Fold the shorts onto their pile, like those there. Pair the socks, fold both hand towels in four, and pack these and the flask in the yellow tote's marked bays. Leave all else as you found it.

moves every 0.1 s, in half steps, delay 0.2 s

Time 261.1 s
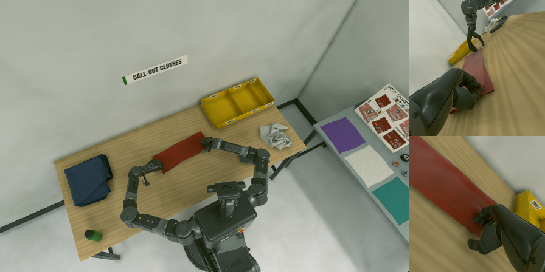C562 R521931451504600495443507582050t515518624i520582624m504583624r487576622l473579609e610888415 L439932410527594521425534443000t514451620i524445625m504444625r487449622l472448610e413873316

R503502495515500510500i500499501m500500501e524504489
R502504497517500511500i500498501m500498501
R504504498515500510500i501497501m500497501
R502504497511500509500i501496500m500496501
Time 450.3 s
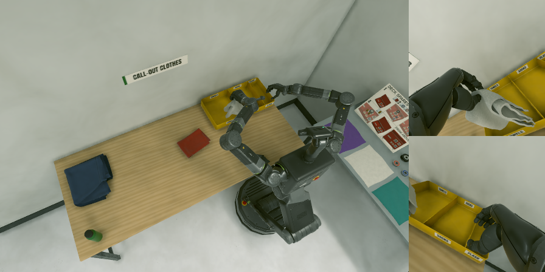C562 R638883541465594497448483584044t515517624i521576625m504576626r487576621l473578609e741833493 L570858512484594531542534416002t512458622i527444625m504438627r487447623l472446609e548813407

hold
hold
hold
hold
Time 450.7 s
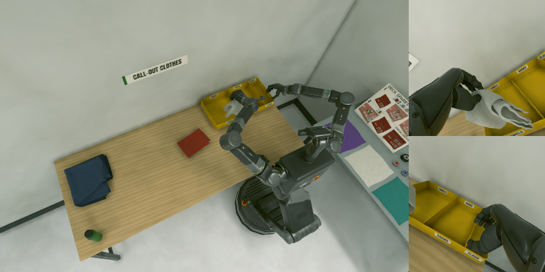C562 R638883541465594497448483584044t515517624i521576625m504576626r487576621l473578609e741833493 L570858512484594531542534416002t512458622i527444625m504438627r487447623l472446609e548813407

hold
hold
hold
hold
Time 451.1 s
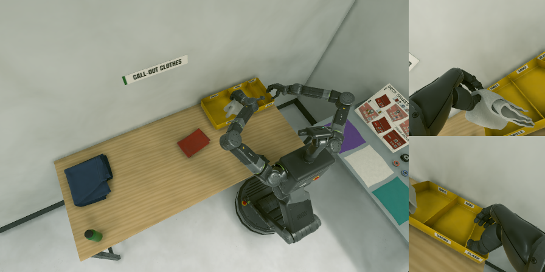C562 R638883541465594497448483584044t515517624i521576625m504576626r487576621l473578609e741833493 L570858512484594531542534416002t512458622i527444625m504438627r487447623l472446609e548813407

hold
hold
hold
hold
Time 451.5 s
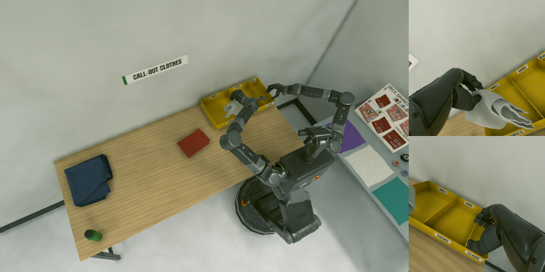C562 R638883541465594497448483584044t515517624i521576625m504576626r487576621l473578609e741833493 L570858512484594531542534416002t512458622i527444625m504438627r487447623l472446609e548813407

hold
hold
hold
hold
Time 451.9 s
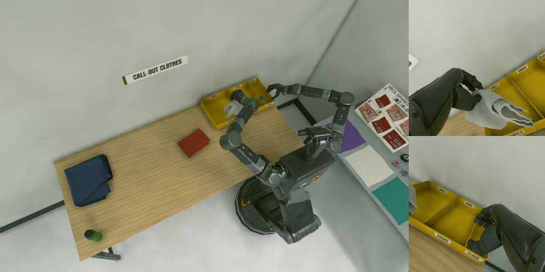C562 R638883541465594497448483584044t515517624i521576625m504576626r487576621l473578609e741833493 L570858512484594531542534416002t512458622i527444625m504438627r487447623l472446609e548813407

hold
hold
hold
hold
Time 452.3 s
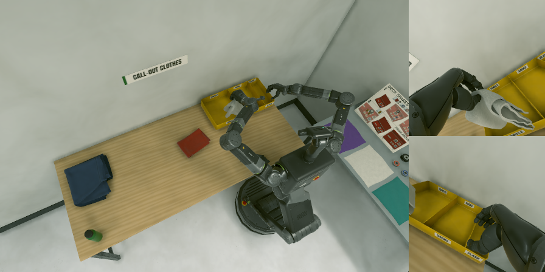C562 R638883541465594497448483584044t515517624i521576625m504576626r487576621l473578609e741833493 L570858512484594531542534416002t512458622i527444625m504438627r487447623l472446609e548813407

hold
L494498506502500501500
L486498514503500502500
L480498523505500503500
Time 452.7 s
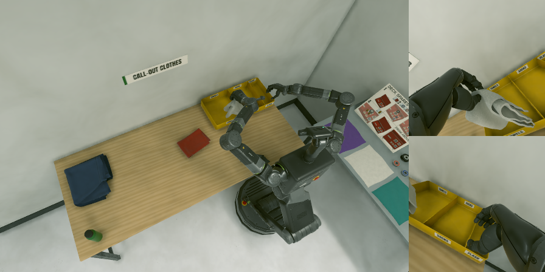C562 R638883540465594497448483584044t515517624i521576625m504576626r487576621l473578609e741833493 L569858513484594531542535416002t512458622i527444625m504438627r487447623l472446609e548813408

L476498529506500502500
L471498536508500503500
L469498539509500504500l500501500
L471498541509500504500e509512523
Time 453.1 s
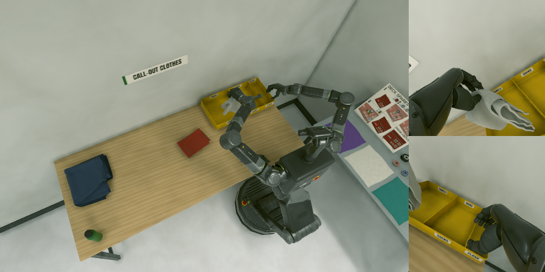C562 R638883541465594497448483584044t515517624i521576625m504576626r487576621l473578609e741833493 L563858520482592535541540418002t512457622i527444625m504438627r487447623l472446609e548816411

L471500541509500504500e511512527
L471498541509500504500e511512524
L472500542509500504500
L471500541511498505500
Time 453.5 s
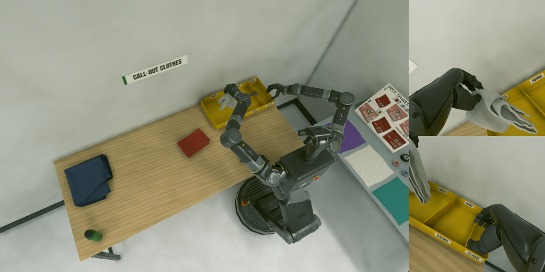C562 R638883541465594497448483584044t515517624i521576625m504576626r487576621l473578609e741833492 L558858529480589540540545420002t512457622i527443625m504438627r487447623l472447609e550819415

L473500540511498505500
L472502542511500505500
L471506543511500505500
L469512547511500505500
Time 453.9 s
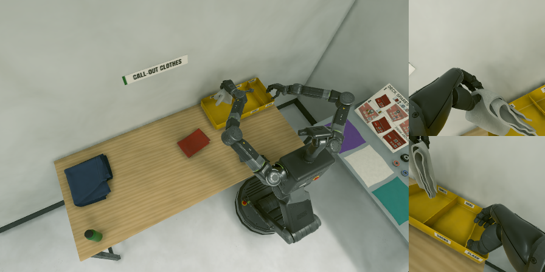C562 R638883541465594497448483584044t515517624i521576625m504576626r487576621l473578609e741833493 L552859539477586546539551424001t512457622i527443625m504438627r487447623l472447609e552823421

L471516548513500506500e522532539
L473520544513500506500
L476522539513500506500i493521490
L480526530510500507500
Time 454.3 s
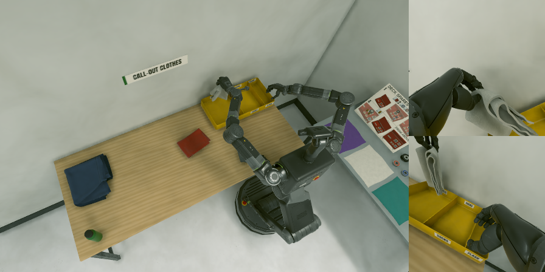C562 R638883541465594497448483584044t515517624i521576625m504576626r487576621l473578609e741832492 L546862549473581552537559428001t512457622i527443625m504438627r487447623l472447609e556830428

L485528523510500507500i495522490
L489534517509500504500i498523490r501502499
L492540512506500502500
L494544508504500501500i500524489
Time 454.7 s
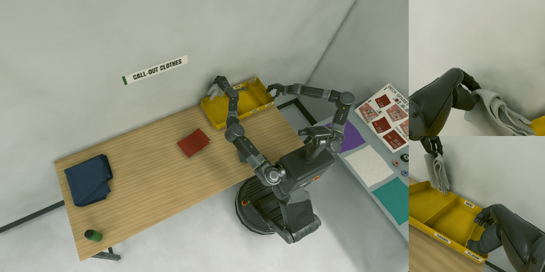C562 R638883541465594497448483584044t515517624i521576625m504576626r487576621l473578609e741832492 L542869556470576557535565432001t509456622i520442626m503437627r487447623l472447609e559839432

L497544505503500502500
L496538499503500502500
L498528496m501518492e503518507
L498514496
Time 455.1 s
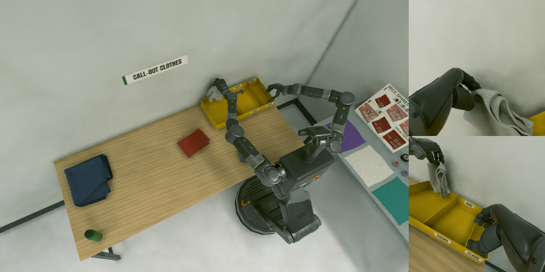C562 R638883541465594497448483584044t515517624i521576625m504576626r487576621l473578609e741832492 L541879558470575559534567433001t510456622i522442626m504437628r487447623l472447609e560846434

L499504497502500501500
L499498497
Lr500503499
hold
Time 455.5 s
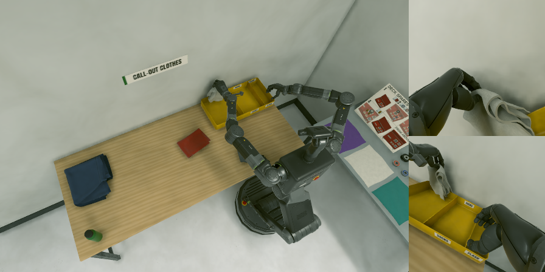C562 R638883541465594497448483584044t515517624i521576625m504576626r487576621l473578609e741833492 L541881558469574560534567434001t510456622i522442626m503437628r487447622l472447609e560847435

hold
hold
hold
hold
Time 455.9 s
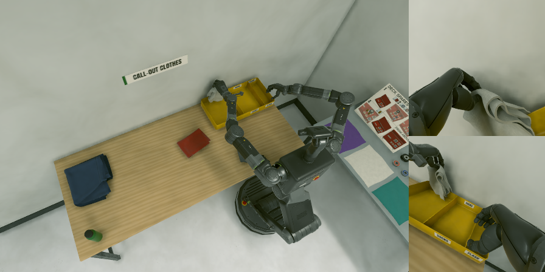C562 R638883541465594497448483584044t515517624i521576625m504576626r487576621l473578609e741833492 L541881558469574560534567434001t510456622i522442626m503437628r487447623l472447609e560847435

hold
hold
hold
hold
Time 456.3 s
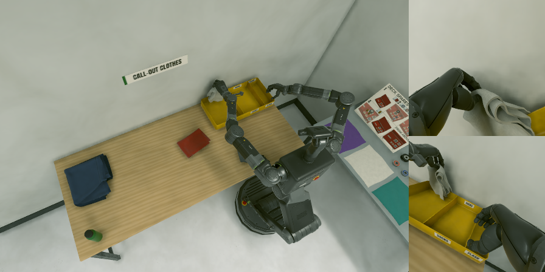C562 R638883541465594497448483584044t515517624i521576625m504576626r487576621l473578609e741833492 L541881558469574560534567434001t510456622i522442626m503437628r487447623l472447609e560847435

L499488497
L499476497498500499500
L501464496
L501458496497500498500
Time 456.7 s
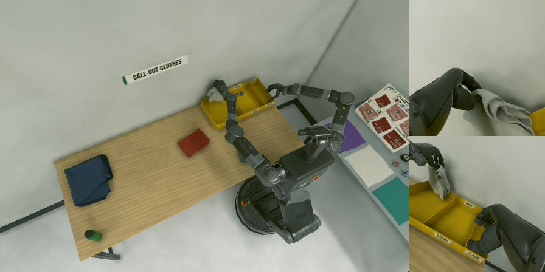C562 R638883541465594497448483584044t515517624i521576625m504576626r487576621l473578609e741833492 L541878558470575559534566433001t510456622i522442626m503437628r487447623l472447609e560846435

L499454494497500498500
L501454496497500498500
L502460494497500498500r501502499
L502464494497500498500e509472501
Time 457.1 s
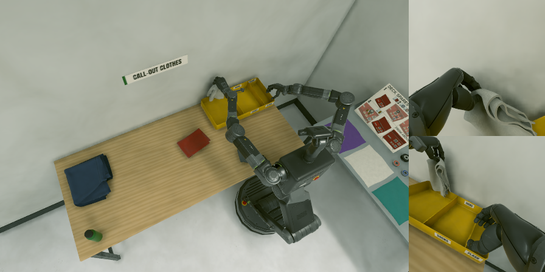C562 R638883541465594497448483584044t515517624i521576625m504576626r487576621l473578609e741833492 L541869557471577557535564432002t510456622i522442626m503438628r487447623l472447609e560840434

L501472491495500497500
L503474488
L510480478497500498500
L516484465496500499500
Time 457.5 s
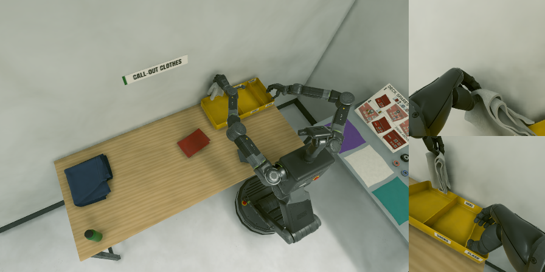C562 R638883541465594497448483584044t515517624i521576625m504576626r487576621l473578609e741833492 L542864556472579555536562430002t510456622i522442626m503438628r487447622l472447609e561835433

L518486459496500499500
L518490459497500498500
L512496472
L507502483
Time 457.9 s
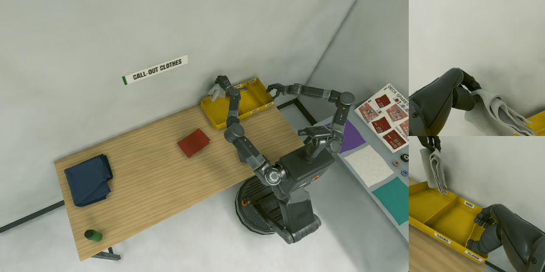C562 R638883540465594497448483584044t515517624i521576625m504576626r487576621l473578609e741833492 L546862549473580553536560428002t510457622i521442626m503438628r487447622l472447609e556830427

L504512491
L503522492
L502532494e498514506
L502538494e498518503
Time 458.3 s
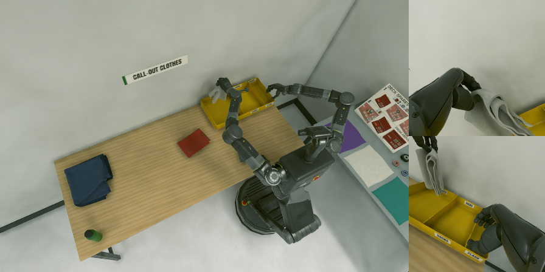C562 R638883541465594497448483584044t515517624i521576625m504576626r487576621l473578609e741833493 L547866547473581553537559428002t510457622i521442626m503438628r487447622l472447609e554831426

L501542496e500518507
L499544494e498522506
L501538496e499524509
L499526497
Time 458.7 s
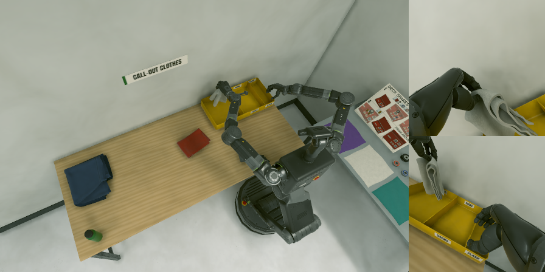C562 R638883541465594497448483584044t515517624i521576625m504576626r487576621l473578609e741833493 L547875546473581553537559428002t510457622i521442626m503438628r487447622l472447609e553835427

L499514497t510467481
hold
hold
hold
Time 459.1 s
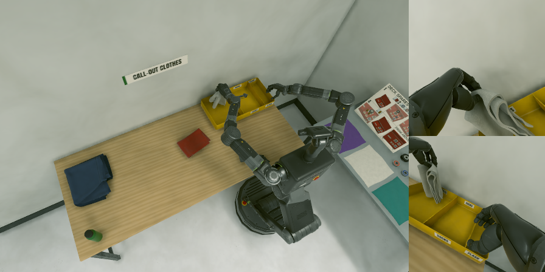C562 R638883541465594497448483584044t515517624i521576625m504576626r487576621l473578609e741833492 L547878546473581553537559428002t510457622i521442626m503438628r487447622l472447609e553837427

hold
L499498497
hold
hold
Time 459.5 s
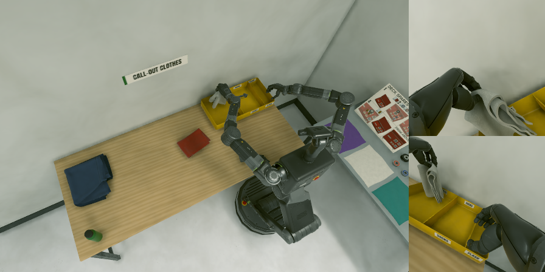C562 R638883541465594497448483584044t515517624i521576625m504576626r487576621l473578609e741833492 L547878546473581553537559428002t510457622i521442626m503438628r487447622l472447609e553837427

hold
hold
hold
hold
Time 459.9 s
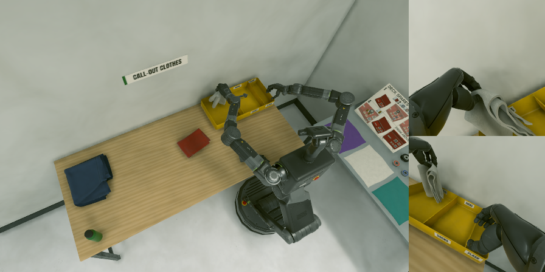C562 R638883541465594497448483584044t515517624i521576625m504576626r487576621l473578609e741833492 L547878546473581553537559428002t510457622i521442626m503438628r487447622l472447609e553837427

hold
hold
hold
hold
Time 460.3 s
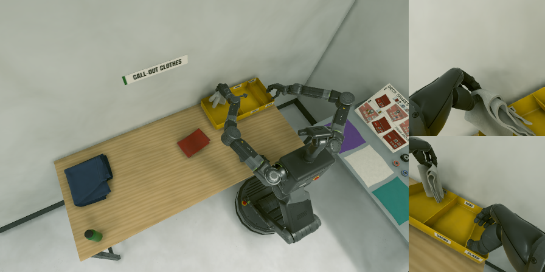C562 R638883541465594497448483584044t515517624i521576625m504576626r487576621l473578609e741833492 L547878546473581553537559428002t510457622i521442626m503438628r487447622l472447609e553837427

hold
hold
hold
L492498512
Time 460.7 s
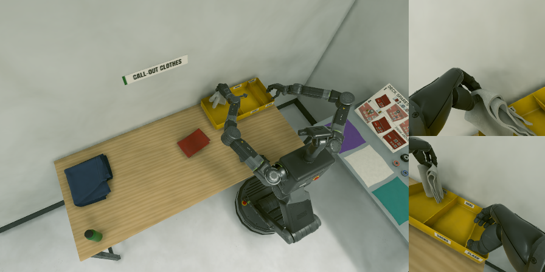C562 R638883541465594497448483584044t515517624i521576625m504576626r487576621l473578609e741833492 L547878546473581553537559428002t510457622i521442626m503438628r487447622l472447609e553837427

L485498526
L481498536502500501500
L480498537503500502500
L482500531503500502500
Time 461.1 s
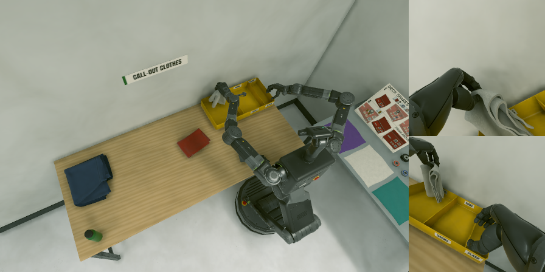C562 R638883541465594497448483584044t515517624i521576625m504576626r487576621l473578609e741833492 L544878552473581553537559428002t510457622i521442626m503438628r487447622l472447609e556840431

L487502520503500502500
L495510504504500501500
L503522488
L510522473e482502488
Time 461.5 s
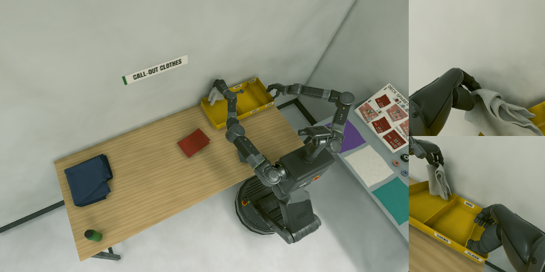C562 R638883541465594497448483584044t515517624i521576625m504576626r487576621l473578609e741833492 L542880557472579554536561429002t510457622i521442626m503438628r487447622l472447609e560844435

L514518464498498499500
L520514458497500498500
L522514457496500499500
L518516459494500498500
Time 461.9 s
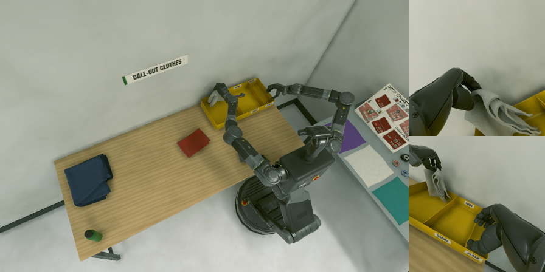C562 R638883541465594497448483584044t515517624i521576625m504576626r487576621l473578609e741833492 L545885549473580554537560429002t509457622i521442626m503438628r487447622l472447609e555843430

L517520463493500496500
L516524465492500494500
L515526467489500495500e492490490
L515528467489500495500
